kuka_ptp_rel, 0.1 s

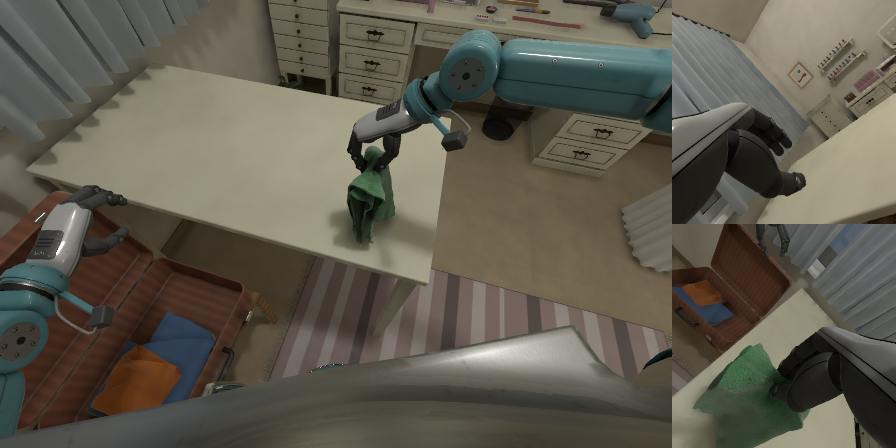R joints 90 50 -93 106 93 -48 -13, 475 -141 1001, 0 0 -100, 41 91 0, 6, tips 15 38 123, 20 59 125, 4 59 125. L joints -19 28 13 129 36 -24 -3, 449 313 986, 69 -12 -71, -70 12 -70, 37, tips 15 -21 124, 21 -73 126, 4 -73 125. Torso joints 351. Base. Head -10 58. Camera 121 -12 1392, 52 -9 -85, -17 -99 0

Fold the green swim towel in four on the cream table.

R: PTP_REL {A1 0.03, A2 -0.03, A3 0.03, A4 -0.04, A5 0.06, A6 -0.05, A7 -0.02}
R: GRIP(0.0)
L: GRIP(36.9)
